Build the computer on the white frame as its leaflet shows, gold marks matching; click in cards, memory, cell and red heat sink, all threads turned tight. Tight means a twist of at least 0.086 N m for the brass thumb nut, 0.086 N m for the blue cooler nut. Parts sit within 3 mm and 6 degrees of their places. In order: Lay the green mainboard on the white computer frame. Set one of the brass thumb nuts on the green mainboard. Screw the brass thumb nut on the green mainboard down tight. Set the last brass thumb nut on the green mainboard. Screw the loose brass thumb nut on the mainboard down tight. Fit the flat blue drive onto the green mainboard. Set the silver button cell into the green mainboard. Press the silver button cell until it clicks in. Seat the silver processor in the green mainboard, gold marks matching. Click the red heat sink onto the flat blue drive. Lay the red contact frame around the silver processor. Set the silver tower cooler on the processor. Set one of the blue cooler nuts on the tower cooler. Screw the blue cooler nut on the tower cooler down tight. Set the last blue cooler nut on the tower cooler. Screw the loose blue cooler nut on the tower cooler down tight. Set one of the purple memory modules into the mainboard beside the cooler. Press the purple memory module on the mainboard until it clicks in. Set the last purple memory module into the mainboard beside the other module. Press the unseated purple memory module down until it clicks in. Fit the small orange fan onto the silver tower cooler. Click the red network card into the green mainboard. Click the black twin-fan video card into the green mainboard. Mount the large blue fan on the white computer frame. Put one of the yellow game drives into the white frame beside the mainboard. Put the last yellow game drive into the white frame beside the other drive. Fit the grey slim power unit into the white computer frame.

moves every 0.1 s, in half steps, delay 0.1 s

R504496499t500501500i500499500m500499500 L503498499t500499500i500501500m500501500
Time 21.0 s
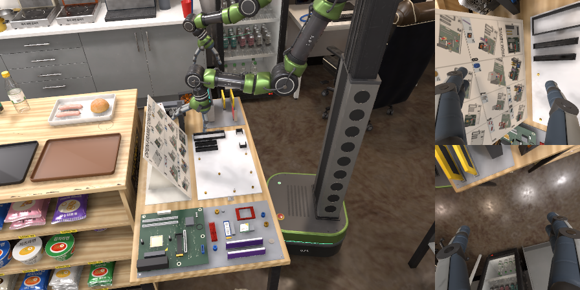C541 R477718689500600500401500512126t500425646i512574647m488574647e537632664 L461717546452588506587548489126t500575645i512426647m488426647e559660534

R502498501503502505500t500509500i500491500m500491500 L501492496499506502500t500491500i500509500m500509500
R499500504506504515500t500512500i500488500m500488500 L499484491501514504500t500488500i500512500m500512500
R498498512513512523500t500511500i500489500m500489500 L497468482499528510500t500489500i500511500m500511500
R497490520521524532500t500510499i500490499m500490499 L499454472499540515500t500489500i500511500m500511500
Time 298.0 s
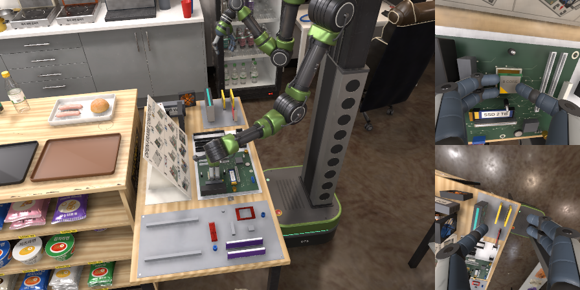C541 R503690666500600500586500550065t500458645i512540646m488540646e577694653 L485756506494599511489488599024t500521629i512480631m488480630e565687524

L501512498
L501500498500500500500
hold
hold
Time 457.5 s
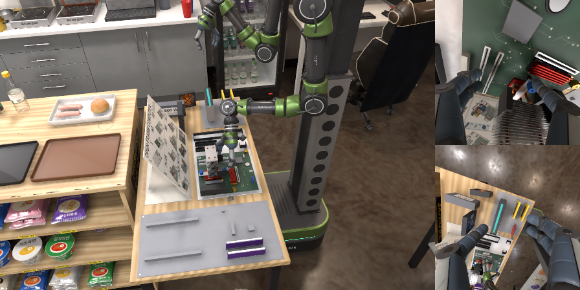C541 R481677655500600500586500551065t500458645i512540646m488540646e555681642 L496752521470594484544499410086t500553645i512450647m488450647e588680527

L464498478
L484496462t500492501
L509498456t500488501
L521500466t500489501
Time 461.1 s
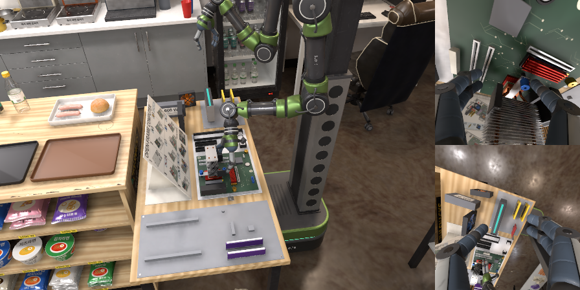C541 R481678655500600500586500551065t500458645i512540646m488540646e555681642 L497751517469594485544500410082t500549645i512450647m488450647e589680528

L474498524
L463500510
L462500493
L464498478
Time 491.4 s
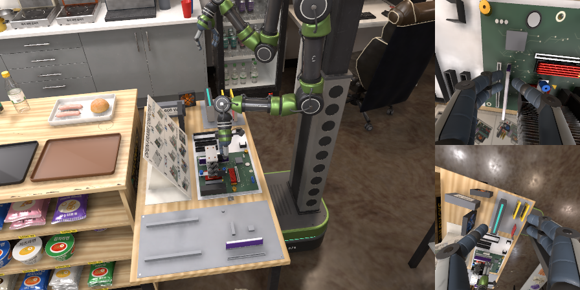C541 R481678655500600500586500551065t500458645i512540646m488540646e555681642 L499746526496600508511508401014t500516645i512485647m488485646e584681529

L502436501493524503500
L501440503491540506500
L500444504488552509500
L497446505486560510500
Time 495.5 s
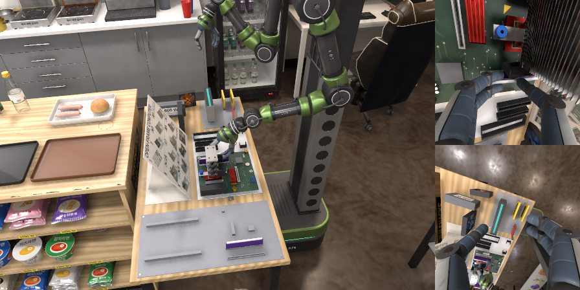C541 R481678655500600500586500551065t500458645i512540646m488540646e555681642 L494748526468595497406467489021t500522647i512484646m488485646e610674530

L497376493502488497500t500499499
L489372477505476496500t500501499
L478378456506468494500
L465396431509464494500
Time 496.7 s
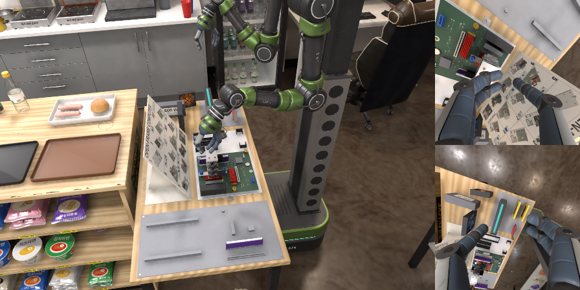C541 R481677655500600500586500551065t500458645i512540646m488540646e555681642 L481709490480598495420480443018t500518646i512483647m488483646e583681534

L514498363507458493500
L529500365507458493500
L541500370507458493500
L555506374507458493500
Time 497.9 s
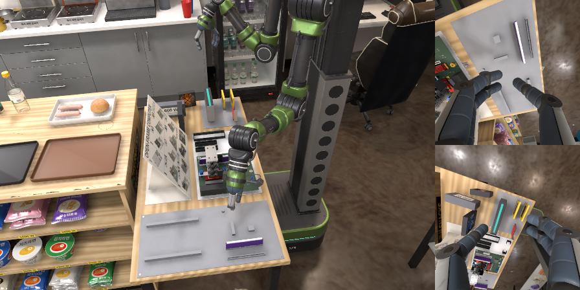C541 R481677655500600500586500551065t500458645i512540646m488540646e555681642 L508718431493600500475499403018t500518646i512483647m488483646e564680517

L574596452505462492500
L557598465504466493500
L541594479506468494500
L525578490505474496500
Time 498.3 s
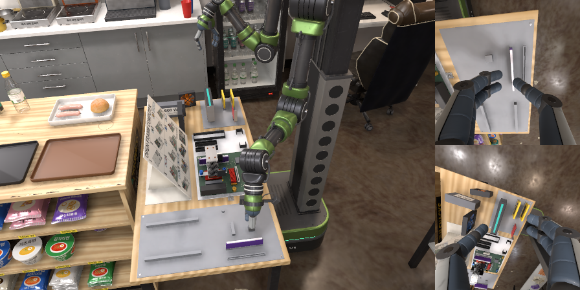C541 R481677655500600500586500551065t500458645i512540646m488540646e555681642 L521733422497600504497504400018t500518646i512483647m488483646e564679513

L513560494502480497500
L506540499501488498500
L504524500501492498500
L503512502
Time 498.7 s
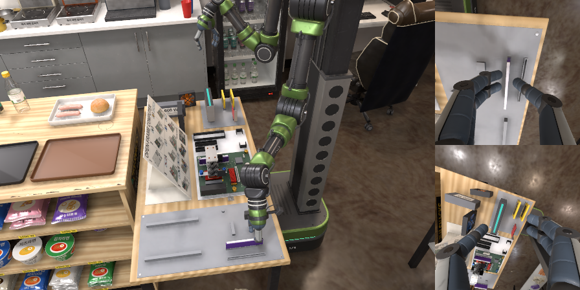C541 R481677655500600500586500551065t500458645i512540646m488540646e555681642 L524745420499600506510506401018t500518646i512483647m488483646e563679510

hold
L502500501
hold
hold
L501508503
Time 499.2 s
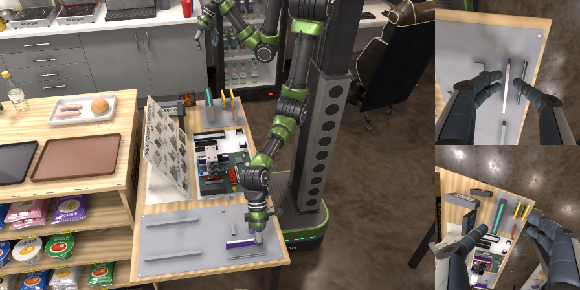C541 R481677655500600500586500551065t500458645i512540646m488540646e555681642 L524747420499600506512506401018t500518646i512483647m488483646e563678510

L500516504497500501500
L500524504
L502524504
L503520502500500500500
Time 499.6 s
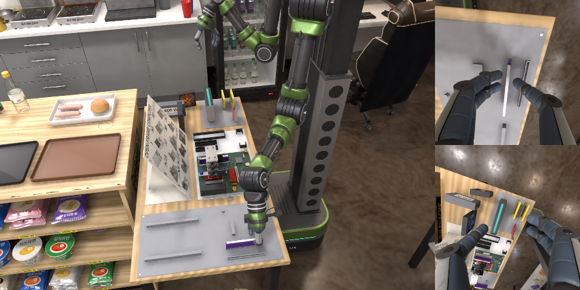C541 R481677655500600500586500551065t500458645i512540646m488540646e555681642 L524749421499600505512505401018t500518646i512483647m488483646e563678510

L502514501
hold
L502502501
L502500501
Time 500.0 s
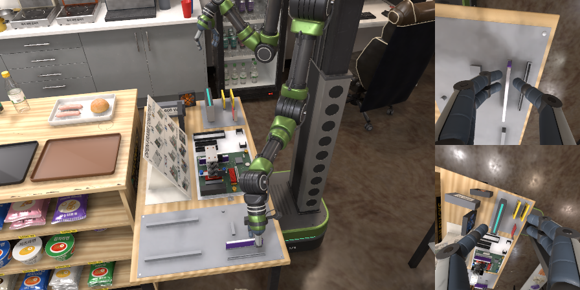C541 R481677655500600500586500551065t500458645i512540646m488540646e555681642 L524752421499600506512506401018t500518646i512483647m488483646e562678510

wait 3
Lt500495500i500505500m500503501
Lm500504501
Lt500495500i500506500m500505500
Lt500494500i500506500m500506500
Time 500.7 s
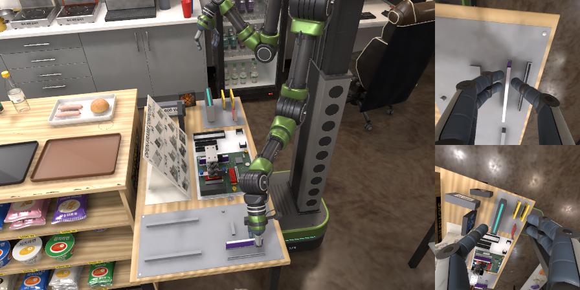C541 R481677655500600500586500551065t500458645i512540646m488540646e555681642 L524752421499600506512506401011t500514646i512487647m488486647e562678510

Lt500495500i500506500m500506500
Lt500494500i500506500m500506500
Lt500498499i500502499m500502499
Lt500493496i500506497m500505497
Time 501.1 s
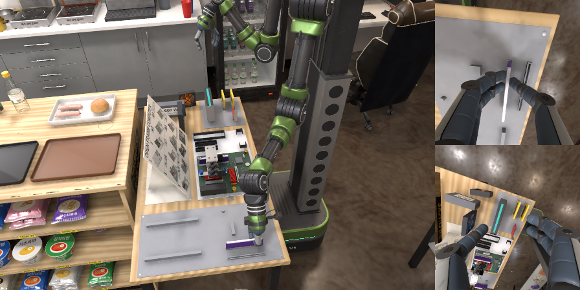C541 R481677655500600500586500551065t500458645i512540646m488540646e555681642 L524752421499600506512506401003t500510647i512491648m488490648e562678510

Lt500487493i500510495m500510495
Lt500483491i500514493m500513494
Lt500484492i500513494
hold
Li500513494
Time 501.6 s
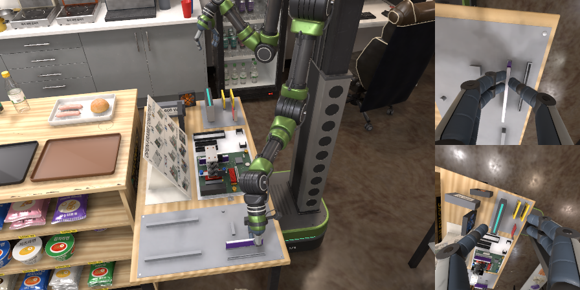C541 R481677655500600500586500551065t500458645i512540646m488540646e555681642 L524752421499600506512506401001t500509645i512491647m488491647e562678510

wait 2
L502482501495496504500
L502462504491494506500
L500436507485490512500
L497412512483486516500
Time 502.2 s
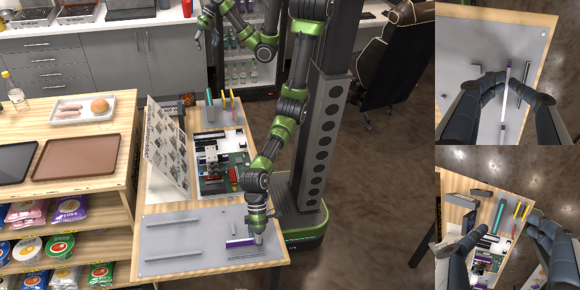C541 R481677655500600500586500551065t500458645i512540646m488540646e555681642 L524750421498600504513504401001t500509645i512491647m488491647e563679511

L492390521480484521500
L485376528478482524500
L476372542478484524500
L468376551480488525500
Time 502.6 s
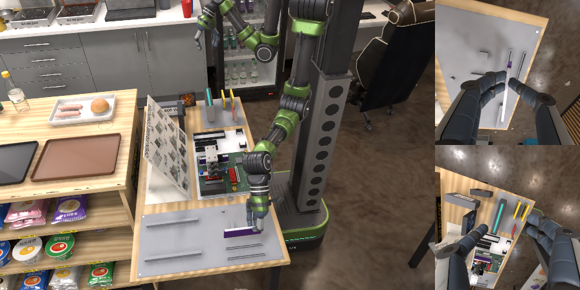C541 R481677655500600500586500551065t500458645i512540646m488540646e555681642 L522733423487599492522495403001t500509645i512491647m488491647e568680520

L460384565484492525500
L453394576489496526500
L446408587492500524500
L444420597496504521500
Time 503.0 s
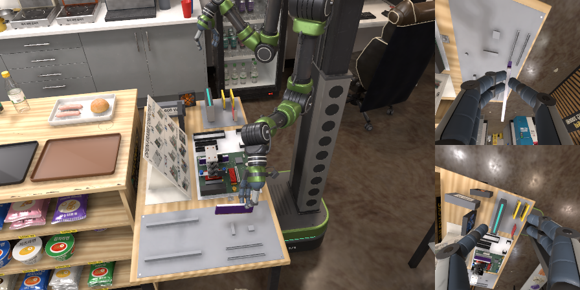C541 R481677655500600500586500551065t500458645i512540646m488540646e555681642 L515713432474595480529488405001t500509645i512491647m488491647e573681529

L444436606500508519500
L446448614503510518500
L447460620507512516500
L451470625509512512500
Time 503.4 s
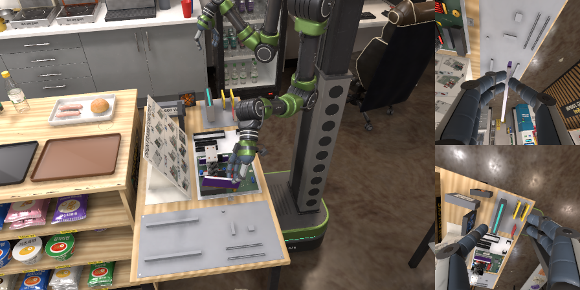C541 R481677655500600500586500551065t500458645i512540646m488540646e555681642 L505702449463591479527489404001t500509645i512491647m488491647e579681535

L458480629511514509500
L463488632514514508500
L469496634515516507500
L475506635515516502500
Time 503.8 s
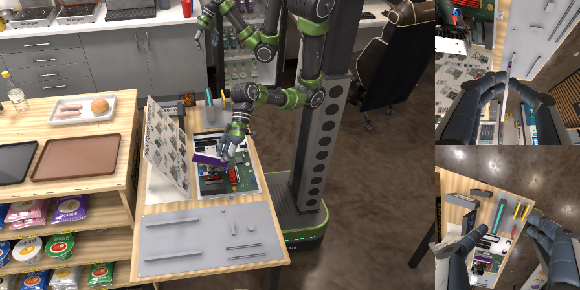C541 R481677655500600500586500551065t500458645i512540646m488540646e555681642 L497697471456589487521496402001t500509645i512491647m488491647e586680538

L483514638514518500500
L488524636515518495500
L495534633514518492500
L502546630515518488500
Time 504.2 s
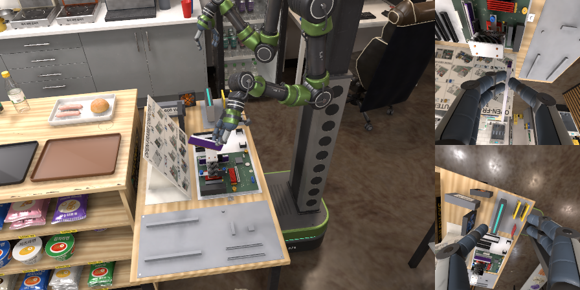C541 R481678655500600500586500551065t500458645i512540646m488540646e555681642 L493699494455589497512503401001t500509645i512491647m488491647e593679536

L506560624512518484500
L510574617510516480500
L511592603507512474500
L512606590505506470500
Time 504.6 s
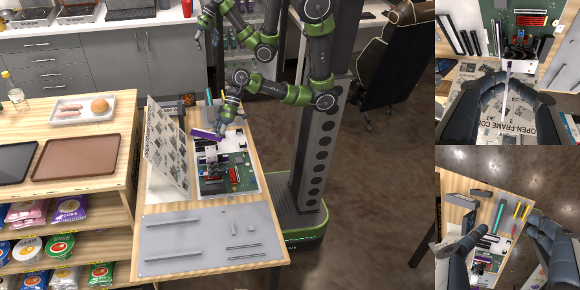C541 R481677655500600500586500551065t500458645i512540646m488540646e555681642 L493708515463592507503509400001t500509645i512491647m488491647e596678531

L510616575499500467500
L508622559496496465500t500486493m500513494
L505616541493492465500
L505604526491490469500
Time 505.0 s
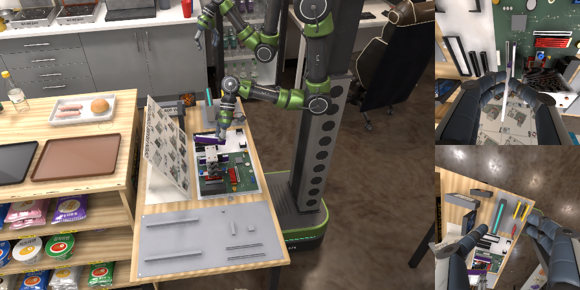C541 R481677655500600500586500551065t500458645i512540646m488540646e555681642 L494727529480598508503509400001t500509645i512491647m488491647e590680527

L503582514492488474500
L503562507494490480500
L502542504497494486500
L502526501496496491500
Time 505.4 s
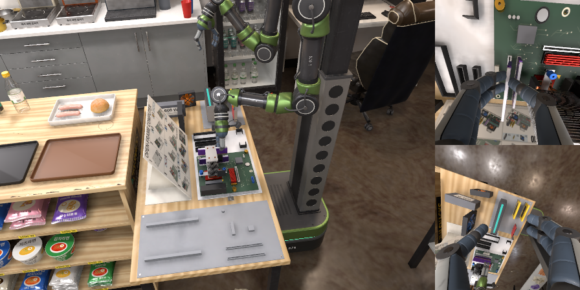C541 R481678655500600500586500551065t500458645i512540646m488540646e555681642 L495742532496600503511503401001t500509645i512491647m488491647e580681529

L502512501
hold
hold
hold
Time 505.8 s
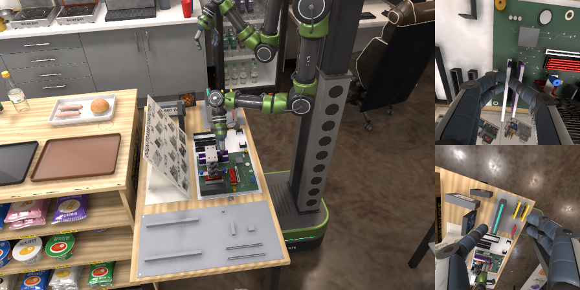C541 R481678655500600500586500551065t500458645i512540646m488540646e555681642 L495746532500600501512501401001t500509645i512491647m488491647e576681529

hold
L500502500501498506500
L502506501504498509500
L503510499503498511500
L503510499502500508500
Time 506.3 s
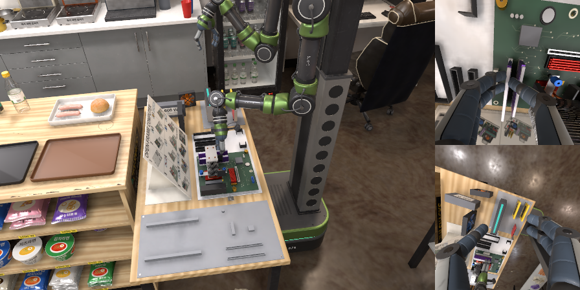C541 R481678655500600500586500551065t500458645i512540646m488540646e555681642 L495747533498600502513503401001t500509645i512491647m488491647e577681529

L503510499
L503508499
L504504500
L507502500
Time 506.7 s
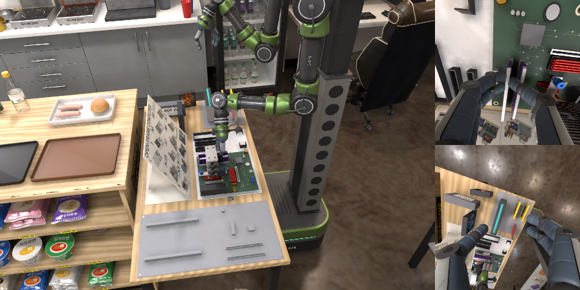C541 R481677655500600500586500551065t500458645i512540646m488540646e555681642 L495748533495600503513503401001t500509645i512491647m488491647e579681529

L507500500
L507500500499500497500
L503500499500500496500
L501500498501500494500
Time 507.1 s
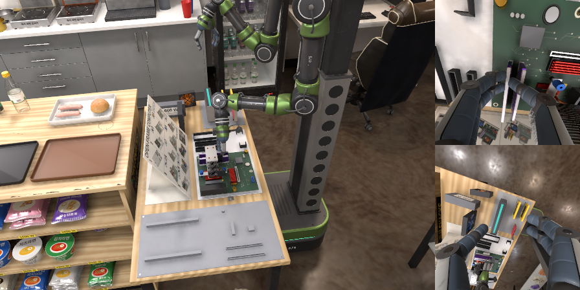C541 R481677655500600500586500551065t500458645i512540646m488540646e555681642 L496749533496600503513503401000t500509645i512491647m488491646e580681529

L498500499501500494500
L498500499
hold
L500500500
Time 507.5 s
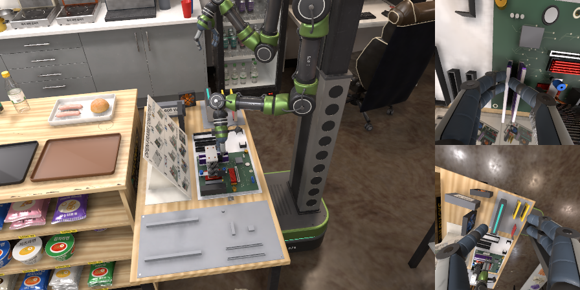C541 R481678655500600500586500551065t500458645i512540646m488540646e555681642 L495749532499600503513503401000t500509645i512491647m488491646e578681529

hold
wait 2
Lt500492497i500508497m500507497
Lt500499500i500501500m500501500
Lt500501500i500499500m500499500
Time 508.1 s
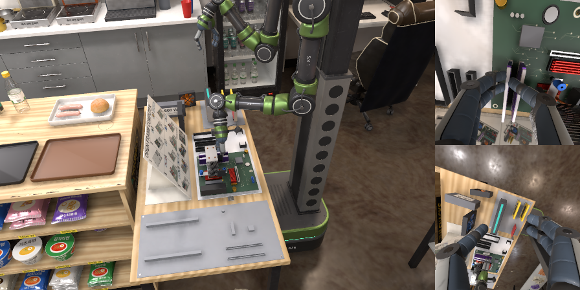C541 R481678655500600500586500551065t500458645i512540646m488540646e555681642 L495749532499600503513503401001t500509645i512491647m488491646e577681529

Lt500502500i500497500m500497500
Lt500504499i500497499m500497499
L501500498t500504500i500497500m500497500
Lt500504500i500498500m500498500
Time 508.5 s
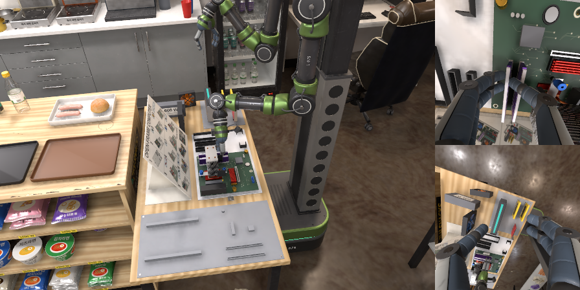C541 R481678655500600500586500551065t500458645i512540646m488540646e555681642 L495749533499600503513503401006t500511645i512488647m488488647e577681529

Lt500505501
hold
Lt500505501
Lt500506502
hold
Lt500506502
Lt500507502
hold
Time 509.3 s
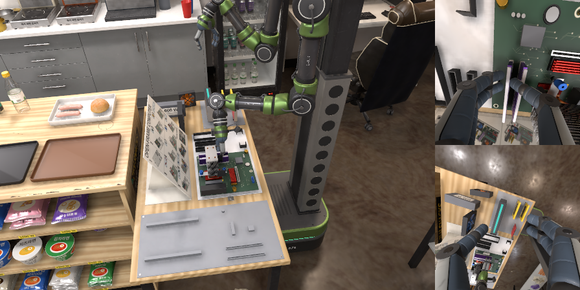C541 R481678655500600500586500551065t500458645i512540646m488540646e555681642 L495749533499600503513503401009t500512644i512486647m488486647e577681529

L502492497500504500500t500507502
L502484497497510501500
L502478497495526504500t500507502
L502478497491542506500
L503482499490554508500
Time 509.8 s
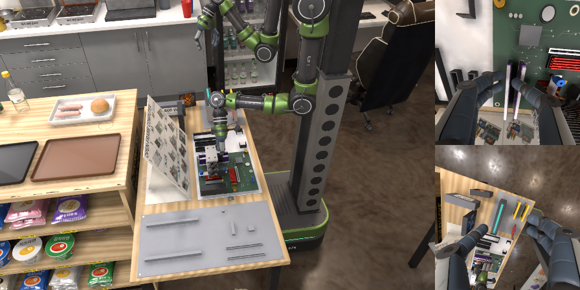C541 R481678655500600500586500551065t500458645i512540646m488540646e555681642 L495747533498600502508502400014t500517645i512486647m488486647e578681529

L502482501489558507500t500498500
L500482500489560507500t500496500i500499500
L497482501490560508500t500496499
L496484500489562510500
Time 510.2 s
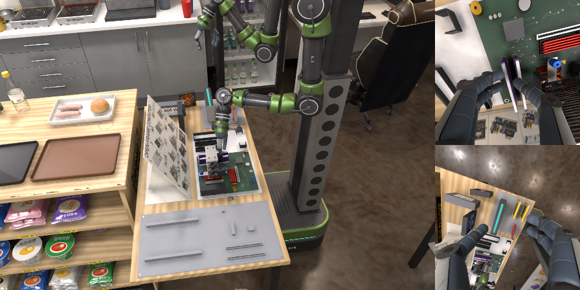C541 R481677655500600500586500551065t500458645i512540646m488540646e555681642 L495744532494600497476496403015t500518646i512486647m488486647e585680527

L494486499489562510500m500499500
L492490497489562510500
L489494498490560508500
L488498497490560508500
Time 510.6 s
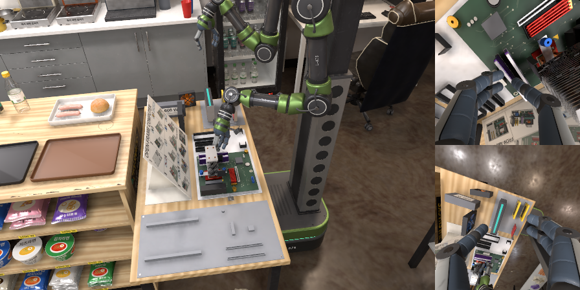C541 R481678655500600500586500551065t500458645i512540646m488540646e555681642 L493742532488599494443488418013t500515645i512486647m488486647e592679524

L487500499489560510500
L489506498489560510500
L492510497489560510500
L497512498490560508500
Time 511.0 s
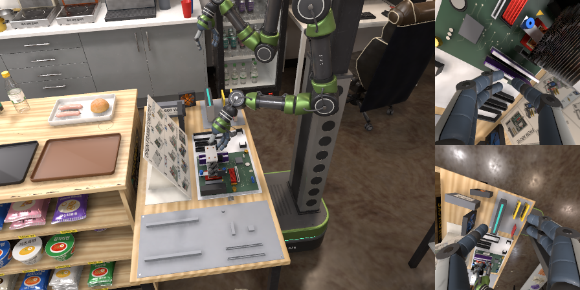C541 R481678655500600500586500551065t500458645i512540646m488540646e555681642 L491742532482598493419481444013t500515645i512486647m488485647e598678524

L498514499490560508500
L500512500490554508500
L500512500493546507500
L499512497496530507500
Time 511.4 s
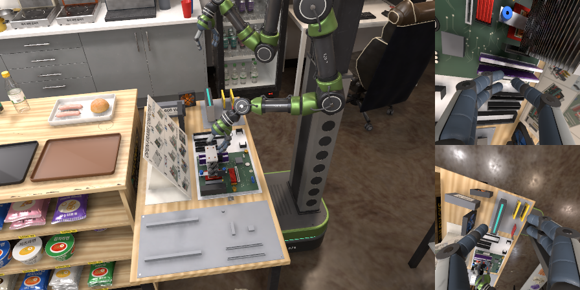C541 R481677655500600500586500551065t500458645i512540646m488540646e555681642 L490744532476597495406475475013t500515645i512486647m488485647e603676525

L501514498
L501514498
L503512499
L503510499
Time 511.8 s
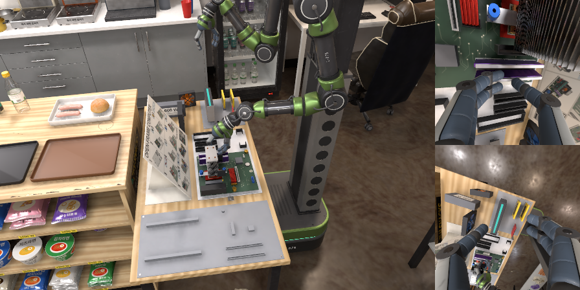C541 R481677655500600500586500551065t500458645i512540646m488540646e555681642 L490746532473596496405472488013t500515645i512486647m488485647e605676527

L504506498
L505506496
L503508495t500501501
L505510496
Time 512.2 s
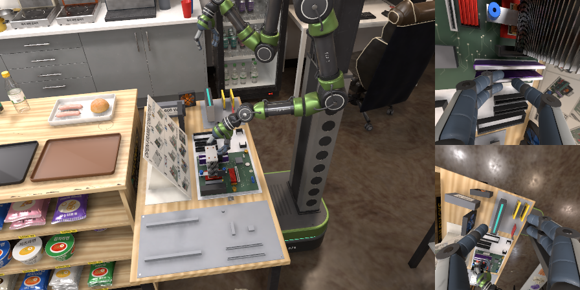C541 R481677655500600500586500551065t500458645i512540646m488540646e555681642 L490747531472596496405472489013t500516645i512486647m488485647e605676527

L508512498
L510518499
L513524498499500497500t500499500i500500499
L514528500
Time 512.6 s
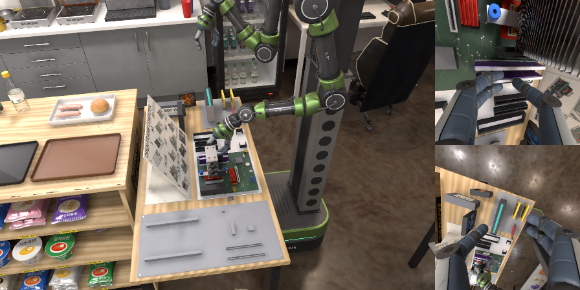C541 R481677655500600500586500551065t500458645i512540646m488540646e555681642 L490747531471596497405471489015t500517646i512486647m488485647e605675527

L517534499
L517540499t500498500m500501500
L518544497t500493498i500504499m500505498
Lt500486496i500508498m500509497
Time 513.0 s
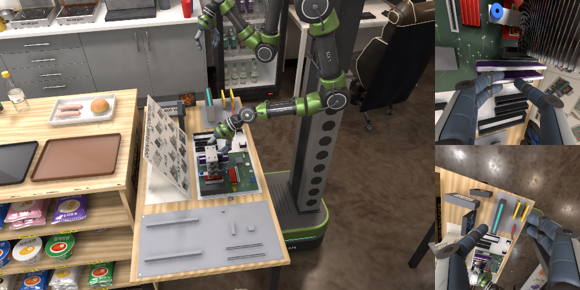C541 R481677655500600500586500551065t500458645i512540646m488540646e555681642 L491748531469595496406469489017t500520645i512486646m488485647e606675527

L515542498t500481493i500511496m500511495
hold
Lm500505498
Li500502499m500502500
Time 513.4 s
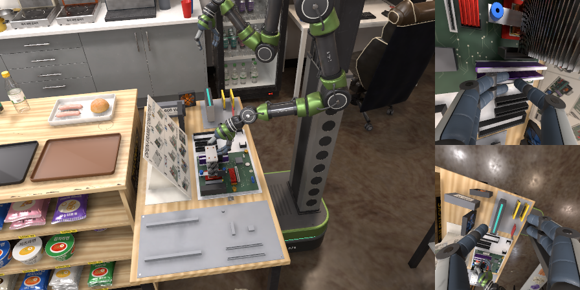C541 R481678655500600500586500551065t500458645i512540646m488540646e555681642 L491748531467594496406467489007t500519644i512495643m488496642e607675527

hold
L520532498
L520516498
L520492498501496487500
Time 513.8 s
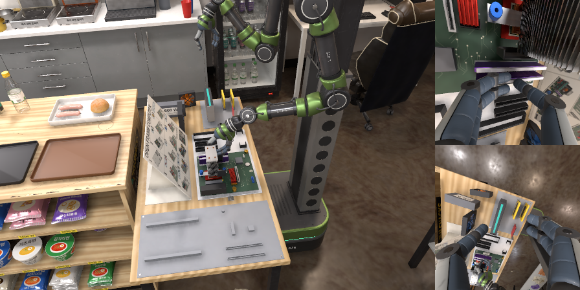C541 R481678655500600500586500551065t500458645i512540646m488540646e555681642 L490748531468594496406467489005t500519644i512497642m488498642e607675527

L517460499503490488500
L512422496505480489500t500488496m500499500
L506384490505464492500t500508505i500489504m500488504
L511372474508450491500i500489504
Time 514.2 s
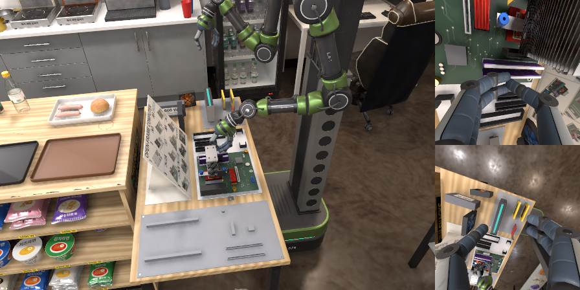C541 R481677655500600500586500551065t500458645i512540646m488540646e555681642 L493741531473596496405473482000t500506640i512496642m488496643e608675526

L516372458509440489500
L522380438509438489500t500504502
L529394419509438489500
L536412400509438489500
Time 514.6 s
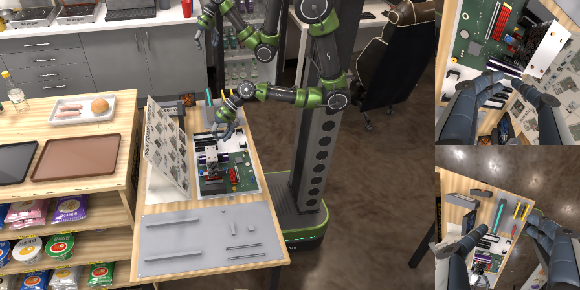C541 R481677655500600500586500551065t500458645i512540646m488540646e555681642 L496720523481598494415480451012t500515645i512486646m488486646e607675526

L542432387509438489500
L545450378509436489500
L547464371509436489500
L549478368509438489500
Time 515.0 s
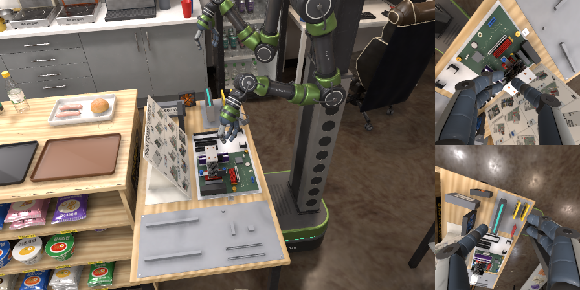C541 R481677655500600500586500551065t500458645i512540646m488540646e555681642 L502709505489599494437489423013t500515646i512486646m488486646e603676534

L548492365507438488500
L547508374507440488500
L542526390506446490500
L533538417505454492500
